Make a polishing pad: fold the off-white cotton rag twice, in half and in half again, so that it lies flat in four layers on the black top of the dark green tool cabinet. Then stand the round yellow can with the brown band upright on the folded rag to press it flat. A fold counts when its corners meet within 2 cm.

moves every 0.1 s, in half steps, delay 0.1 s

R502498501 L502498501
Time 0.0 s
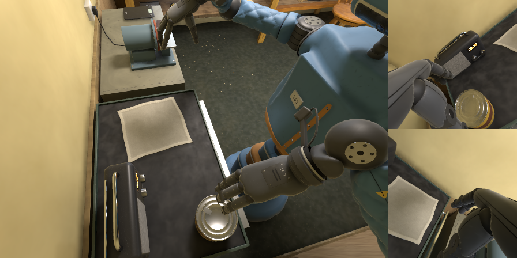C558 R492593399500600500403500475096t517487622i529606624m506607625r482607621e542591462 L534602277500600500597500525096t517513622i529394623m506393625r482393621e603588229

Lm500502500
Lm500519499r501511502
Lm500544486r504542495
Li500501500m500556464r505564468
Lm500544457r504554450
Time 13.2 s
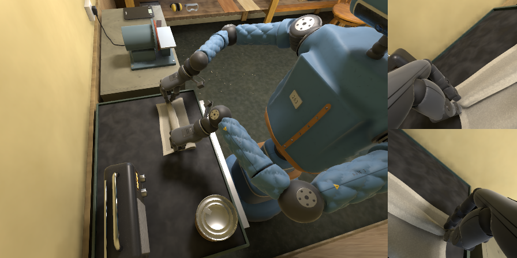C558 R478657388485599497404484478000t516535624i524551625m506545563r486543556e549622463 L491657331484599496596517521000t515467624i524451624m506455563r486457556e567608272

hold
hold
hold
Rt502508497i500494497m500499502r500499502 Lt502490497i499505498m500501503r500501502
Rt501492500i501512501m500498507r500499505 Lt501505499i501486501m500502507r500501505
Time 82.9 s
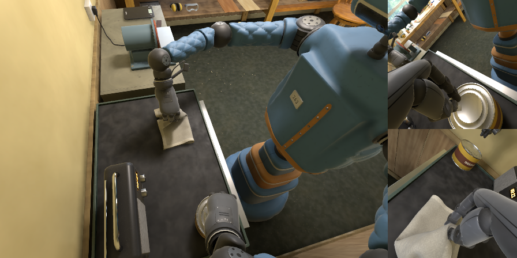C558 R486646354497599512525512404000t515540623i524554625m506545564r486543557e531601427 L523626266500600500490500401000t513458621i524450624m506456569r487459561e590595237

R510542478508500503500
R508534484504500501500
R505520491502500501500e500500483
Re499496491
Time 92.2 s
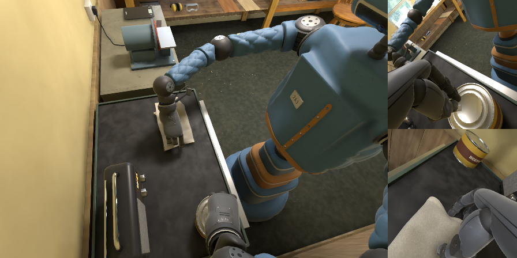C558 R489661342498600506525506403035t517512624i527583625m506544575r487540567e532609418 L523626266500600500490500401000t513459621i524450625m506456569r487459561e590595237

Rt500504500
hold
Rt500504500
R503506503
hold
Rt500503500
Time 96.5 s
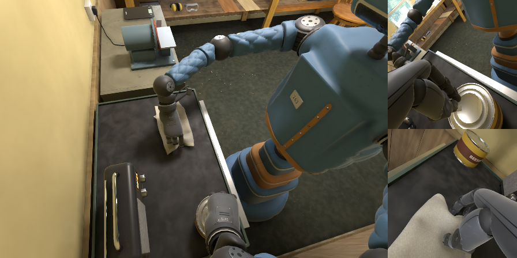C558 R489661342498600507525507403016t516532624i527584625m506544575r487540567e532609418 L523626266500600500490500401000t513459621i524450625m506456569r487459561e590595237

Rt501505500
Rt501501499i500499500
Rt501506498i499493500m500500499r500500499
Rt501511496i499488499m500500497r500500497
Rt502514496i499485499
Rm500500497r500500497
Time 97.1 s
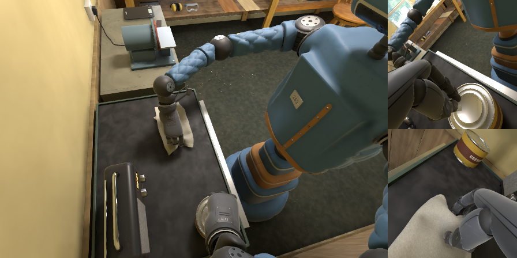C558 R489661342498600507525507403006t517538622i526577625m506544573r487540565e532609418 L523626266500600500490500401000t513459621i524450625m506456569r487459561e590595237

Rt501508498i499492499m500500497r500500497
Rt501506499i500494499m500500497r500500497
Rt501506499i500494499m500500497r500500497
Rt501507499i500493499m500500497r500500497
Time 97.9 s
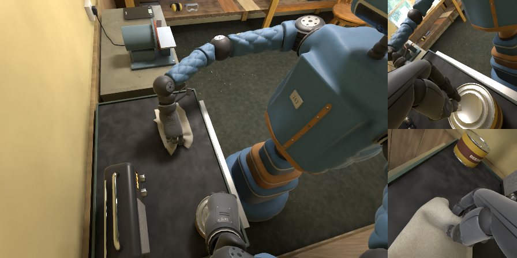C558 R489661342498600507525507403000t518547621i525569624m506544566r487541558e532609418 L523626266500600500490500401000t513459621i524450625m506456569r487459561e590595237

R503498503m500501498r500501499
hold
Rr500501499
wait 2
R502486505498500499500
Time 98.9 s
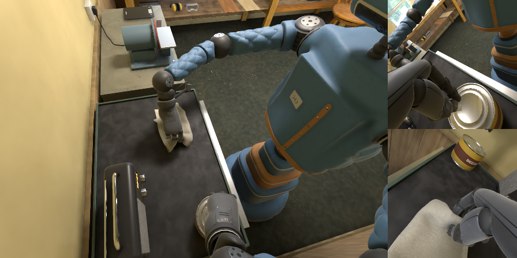C558 R489656343499600504525505403000t517548621i525568624m506545563r486543556e532608420 L523626266500600500490500401000t513459621i524450625m506456569r487459561e590595237

R498456516492500497500t502512495i499487496
R500460517492500497500i499486496
R500466513492500497500
R501480509
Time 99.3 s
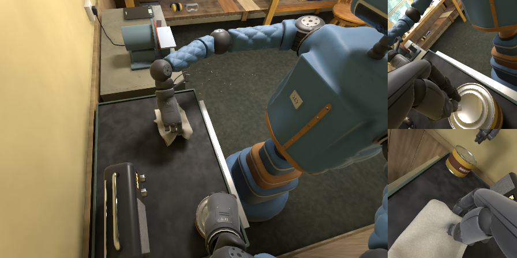C558 R488648346501600499525498403000t517549621i526569624m506545563r486543556e531606423 L523626266500600500490500401000t513459621i524450625m506456569r487459561e590595237

hold
hold
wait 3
R501482509497500501500
R498464516496500501500
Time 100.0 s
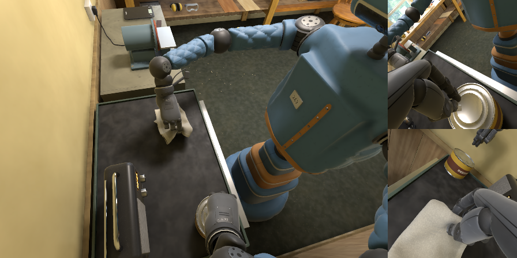C558 R488647346501600498525497403000t517549621i526569624m506545563r486543556e531606424 L523626266500600500490500401000t513459621i524450625m506456569r487459561e590595237

R497446527494500500500
R495438532494500498500e498470516
R494432536492500497500
R494432536492500499500
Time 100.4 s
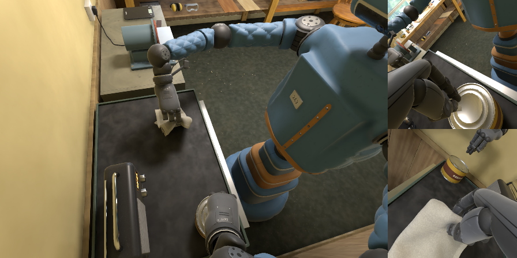C558 R487637351502600494525494403000t517549621i526569624m506545563r486543556e531602429 L523626266500600500490500401000t513459621i524450625m506456569r487459561e590595237

R494436542492500499500
R491436550492500497500
R489436555491500497500
R489438555490500499500
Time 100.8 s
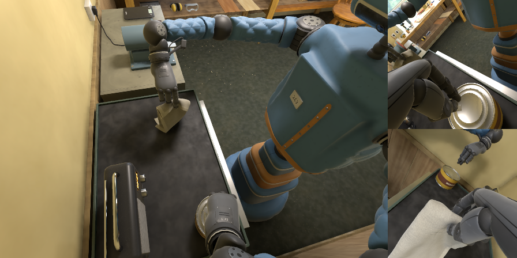C558 R485623360503599488524488404000t517549621i526569624m506545563r486543556e531597434 L523626266500600500490500401000t513459621i524450625m506456569r487459561e590595237

R488444557490500499500
R488448557491500497500
R488458557491500497500
R489468555491500497500
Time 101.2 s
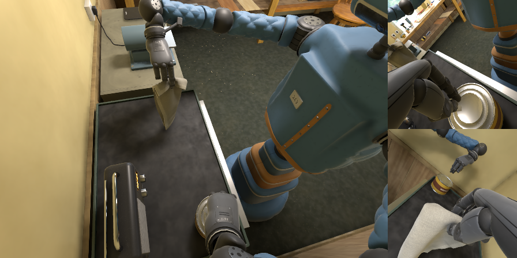C558 R481611372504598480524480405000t517549621i526569624m506545563r486543556e532593439 L523626266500600500490500401000t513459621i524450625m506456569r487459561e590595237

R492476548492500497500
R496482537494500498500e501486503
R500490519e499488497
hold
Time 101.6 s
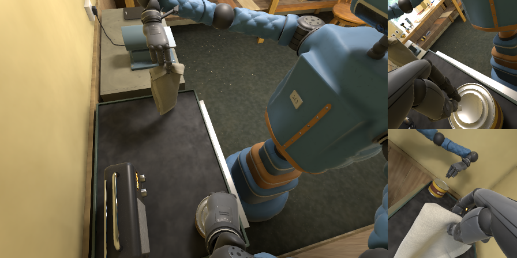C558 R479605382506596474523473406000t517549621i526569624m506545563r486543556e533590442 L523626266500600500490500401000t513459621i524450625m506456569r487459561e590595237

hold
hold
hold
hold
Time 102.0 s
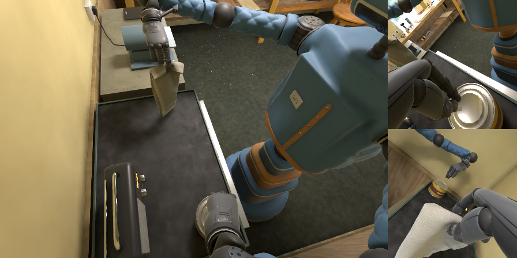C558 R479605382506596474523473407000t517549621i526569624m506545563r486543556e533590442 L523626266500600500490500401000t513459621i524450625m506456569r487459561e590595237

R504496499
R505496498
hold
hold
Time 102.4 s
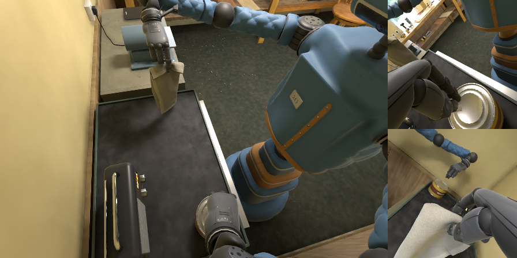C558 R479605382506596474523473406000t517549621i526569624m506545563r486543556e533590442 L523626266500600500490500401000t513459621i524450625m506456569r487459561e590595237

hold
hold
R504498501
hold
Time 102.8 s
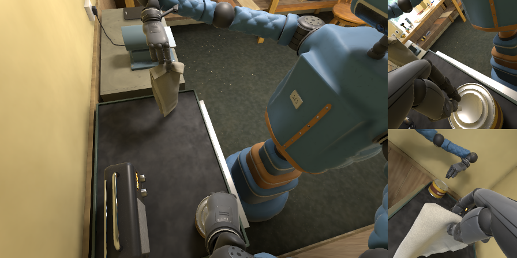C558 R479605382506596474523473406000t517549621i526569624m506545563r486543556e533590442 L523626266500600500490500401000t513459621i524450625m506456569r487459561e590595237

hold
hold
hold
hold
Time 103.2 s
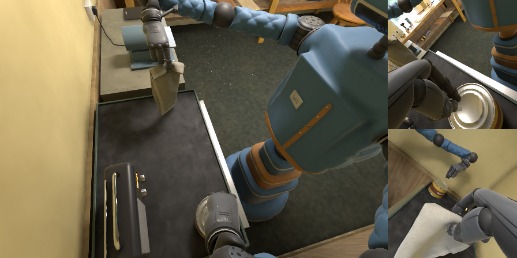C558 R479605382506596474523473406000t517549621i526569624m506545563r486543556e533590442 L523626266500600500490500401000t513459621i524450625m506456569r487459561e590595237

hold
hold
hold
hold
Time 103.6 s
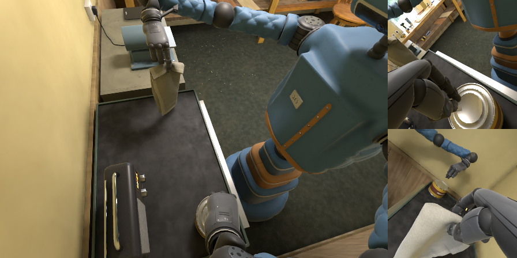C558 R479605382506596474523473406000t517549621i526569624m506545563r486543556e533590442 L523626266500600500490500401000t513459621i524450625m506456569r487459561e590595237

hold
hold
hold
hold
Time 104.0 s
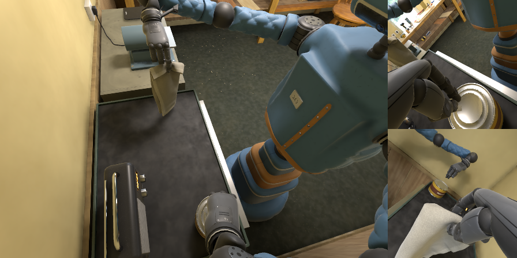C558 R479605382506596474523473406000t517549621i526569624m506545563r486543556e533590442 L523626266500600500490500401000t513459621i524450625m506456569r487459561e590595237

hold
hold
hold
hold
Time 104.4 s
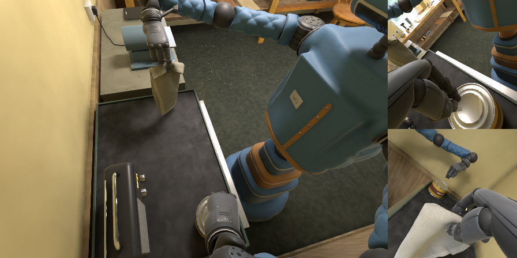C558 R479605382506596474523473406000t517549621i526569624m506545563r486543556e533590442 L523626266500600500490500401000t513459621i524450625m506456569r487459561e590595237

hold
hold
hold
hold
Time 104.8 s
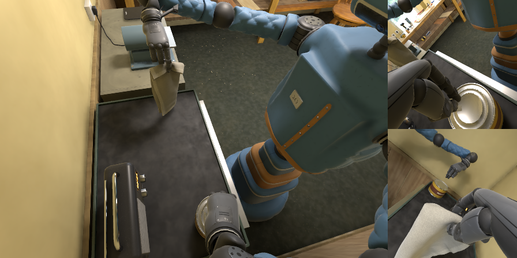C558 R479605382506596474523473406000t517549621i526569624m506545563r486543556e533590442 L523626266500600500490500401000t513459621i524450625m506456569r487459561e590595237

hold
R506504496497504501500
R507512492497512501500 Lt502498500
R508520488498518499500
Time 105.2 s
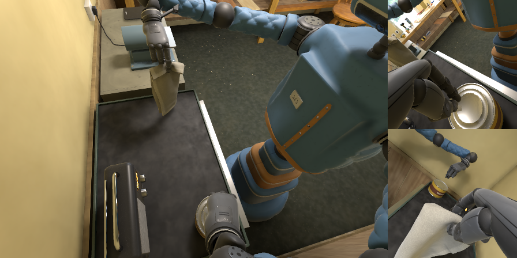C558 R479606382506596474523473406000t517549621i526569624m506545563r486543556e533591443 L523626266500600500490500401000t513459621i524450625m506456569r487459561e590595237

R509524480496520499500
R512524466496514499500
R515520457496508499500
R517516445496502501500
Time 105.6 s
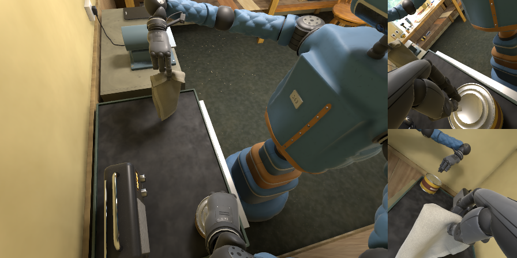C558 R480611377503596471510471405000t516550621i526569624m506545563r486543556e535597449 L523626266500600500490500401000t514458622i524450625m506456569r487459561e590595237

R519516441496498501500e493510478
R519516439
R519516441497496501500 Lt501499500
R519520441496494501500
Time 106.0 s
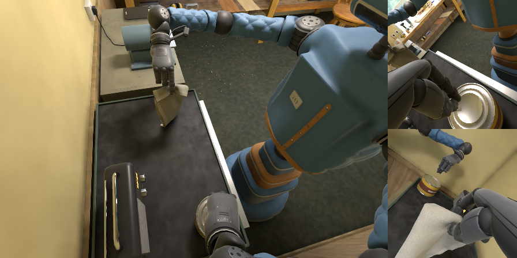C558 R484615364503595469510469405000t516550621i526569624m506545563r486543556e534599445 L523626266500600500490500401000t514458622i524450625m506456569r487459561e590595237

R519524439496494499500
R519528441498494499500
R519530441497494501500
R519532441497494501500
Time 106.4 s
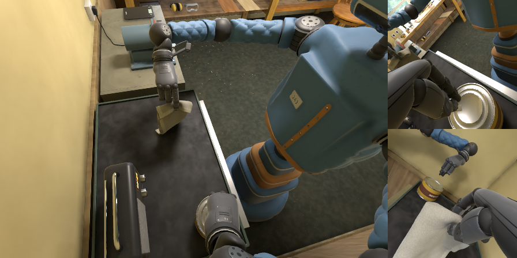C558 R487621351505594467514467407000t516550621i526569624m506545563r486543556e533603438 L523626266500600500490500401000t513459622i524450625m506456569r487459561e590595237

R518530443498494499500e492510451
R517532445498494499500e495508454
R517536445497494501500
R516542448497494501500
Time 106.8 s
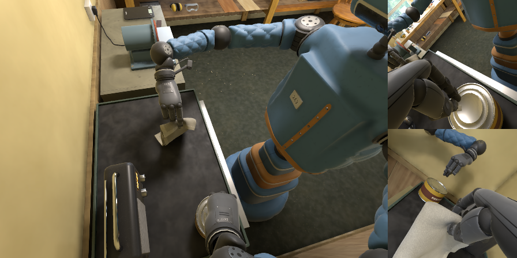C558 R491628338507594467518466408000t516550621i526569624m506545563r486543556e532606429 L523626266500600500490500401000t513458622i524450625m506456569r487459561e590595237

R515542450498494499500
R515542450498496499500
R515542450498496499500
R514540454
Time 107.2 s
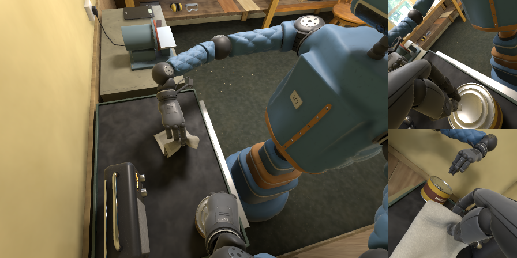C558 R494638326508594466522465409000t516550621i526569624m506545563r486543556e532611419 L523626266500600500490500401000t513458622i524450625m506456569r487459561e590595237

R515536459499498502500
R514534460
R514532460
R512528466
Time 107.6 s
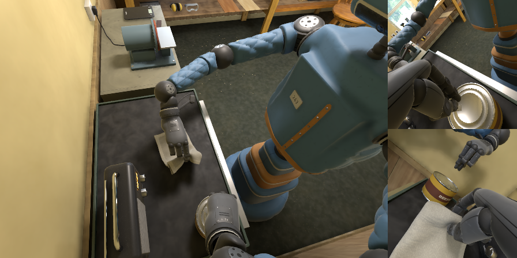C558 R496647316509593465524464410000t517550621i526569624m506545563r486543556e534615410 L523626266500600500490500401000t513458622i524450625m506456569r487459561e590595237

R511520476
R506508489
hold
R503496503
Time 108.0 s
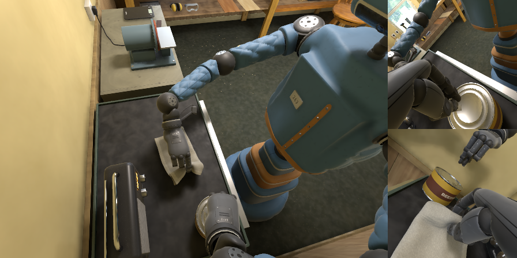C558 R498652310508594466524465410000t517550621i526569624m506545563r486543556e535617404 L523626265500600500490500401000t513458622i524450625m506456569r487459561e590595237

hold
hold
hold
R502496505
R502496507
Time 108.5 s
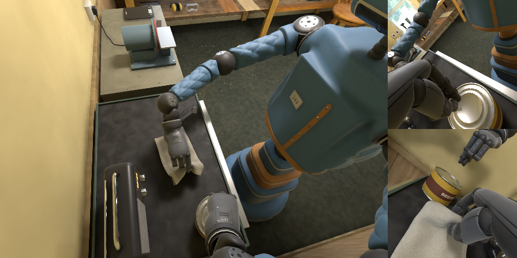C558 R498652310508593465524465410000t517550621i526569624m506545563r486543556e535617404 L523626266500600500490500401000t513458622i524450625m506456569r487459561e590595237

hold
hold
hold
R499486515499496502500
R496474528499494504500
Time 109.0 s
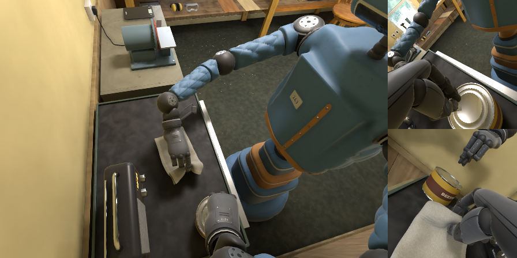C558 R497652310508593465524464410000t517550621i526569624m506545563r486543556e535617405 L523626266500600500490500401000t513458622i524450625m506456569r487459561e590595237

R491464543496492505500e491482526
R487464555494490504500
R480474563492488504500
R479490565493488502500
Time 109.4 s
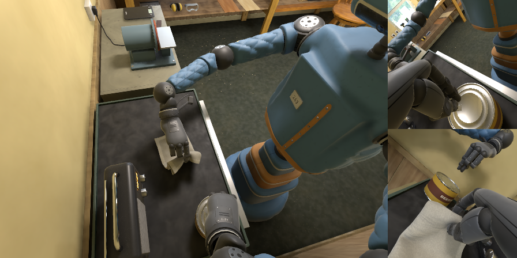C558 R495646318507593464530463412000t517550621i526569624m506545563r486543556e533614411 L523626266500600500490500401000t513458622i524450625m506456569r487459561e590595237

R478510562493490502500
R478528556494492500500
R485536543494496498500
R492536529496498499500
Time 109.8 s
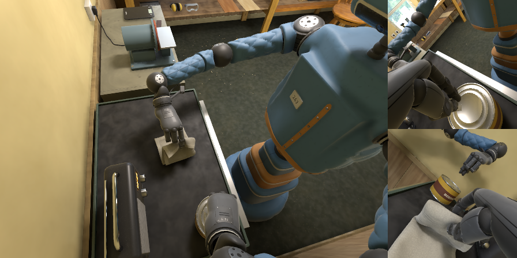C558 R489648331509591459537459417000t517550621i526569624m506545563r486543556e534615415 L523626266500600500490500401000t513458622i524450625m506456569r487459561e590595237

R495536521498498499500
R497528516
R500514511
hold
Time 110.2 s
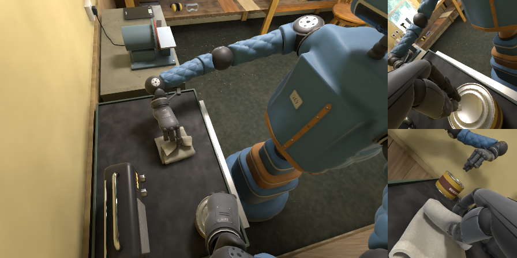C558 R487656336510590458538457418000t517550621i526569624m506545563r486543556e534618413 L523626266500600500490500401000t513458622i524450625m506456569r487459561e590595237

hold
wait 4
R504496501
hold
hold
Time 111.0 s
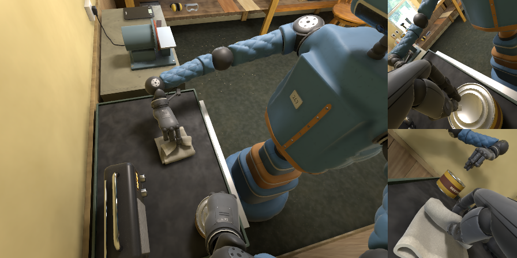C558 R487657336510590458537457418000t517550621i526569624m506545563r486543556e534618413 L523626266500600500490500401000t513458622i524450625m506456569r487459561e590595237

hold
R509482493
R515466482
R519456471503500499500
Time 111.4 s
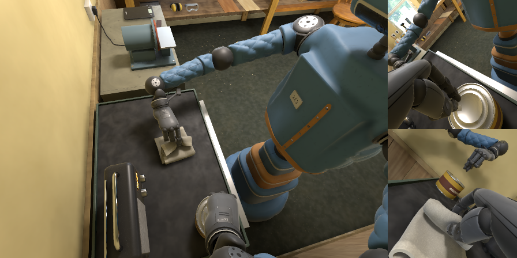C558 R488654334510590458538457418000t517550621i526569624m506545563r486543556e534618413 L523626266500600500490500401000t513458622i524450625m506456569r487459561e590595237

R520454462504500499500e493472483
R523456453506500500500e496468475
R526466450508502501500
R527484448506502500500
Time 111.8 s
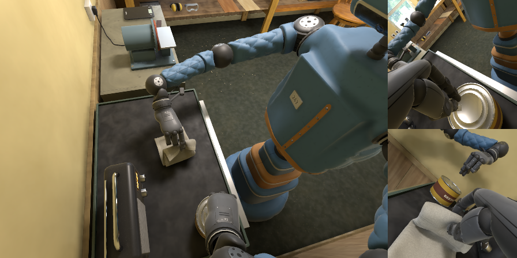C558 R492646325511592462537460416000t517550621i526569624m506545563r486543556e533613411 L523626266500600500490500401000t513458622i524450625m506456569r487459561e590595237

R521500459505500498500
R503498492503494499500
R486490529498488499500
R479502552496490499500
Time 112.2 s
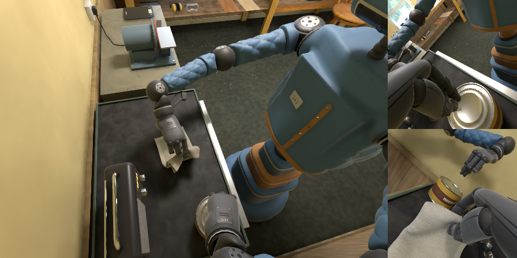C558 R493645320512593465539463415000t517550621i526569624m506545563r486543556e534611404 L523626265500600500490500401000t513458622i524450625m506456569r487459561e590595237

R482522557498494499500
R485534548500496500500
R492538533
R498538523
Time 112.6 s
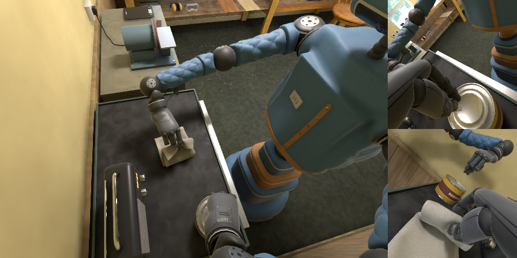C558 R488650330514592464542462418000t517550621i526569624m506545563r486543556e534609402 L523626266500600500490500401000t513458622i524450625m506456569r487459561e590595237

R502532520
R505516515
R507502509
hold
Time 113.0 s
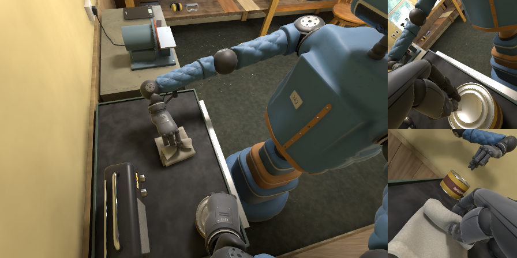C558 R487657333514592465542462418000t517550621i526569624m506545563r486543556e535610398 L523626266500600500490500401000t513458622i524450625m506456569r487459561e590595237

hold
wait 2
R507496505
hold
hold
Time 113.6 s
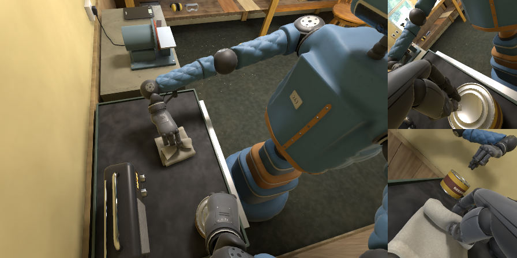C558 R487656333514593465542462418000t517550621i526569624m506545563r486543556e535610397 L523626266500600500490500401000t513458622i524450625m506456569r487459561e590595237

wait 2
Rt501507498i499488497m500500501r500500501
Rt500489502i500497499m500499505r500499505
Rt500470503i501507500m500497508r500498508
Rt500465502i501511500m500499507r500500507
